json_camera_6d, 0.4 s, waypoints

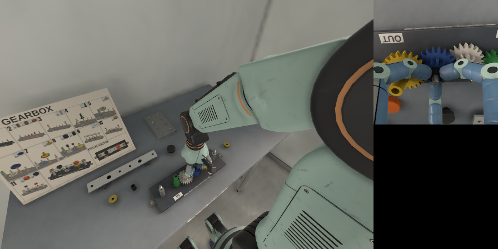R 30 172 570, 1 73 68, -100 4 -3, 13, tips 0 -15 132, 12 7 131, -12 6 132. Base. Camera 569, 0 -72 -69
{"arm": {"position": [0.030, 0.172, 0.570], "rotation": [0.052, 0.681, -0.730, -0.999, 0.044, -0.031], "gripper": 0.013, "thumb": [0.000, -0.015, 0.132], "index": [0.012, 0.007, 0.131], "middle": [-0.012, 0.006, 0.132]}, "base": [0.000, 0.000, 0.000]}

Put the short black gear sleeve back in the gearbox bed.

{"arm": {"position": [0.030, 0.172, 0.570], "rotation": [0.052, 0.681, -0.730, -0.999, 0.044, -0.031], "gripper": 0.027, "thumb": [0.000, -0.023, 0.132], "index": [0.019, 0.012, 0.132], "middle": [-0.020, 0.011, 0.132]}, "base": [0.000, 0.000, 0.000]}
